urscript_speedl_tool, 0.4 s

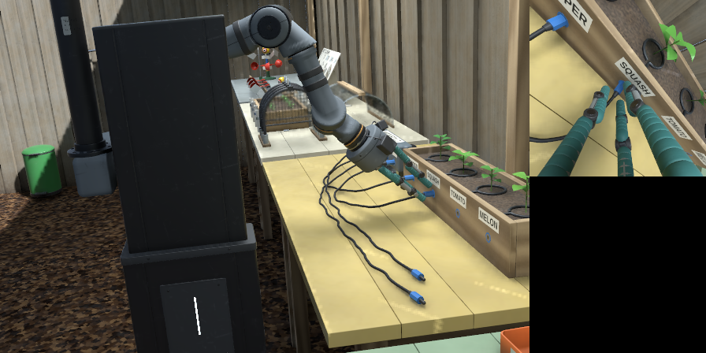R 334 463 1370, 71 70 8, 69 -72 8, 30. Base. Camera 526, -2 28 96, 100 9 0

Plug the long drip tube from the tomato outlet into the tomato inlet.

speedl(in_tool([-0.052, 0.023, -0.086, 0.07, -0.29, 0.34]), a=5)
rq_move(195)
set_base([0.000, 0.000, 0.000])
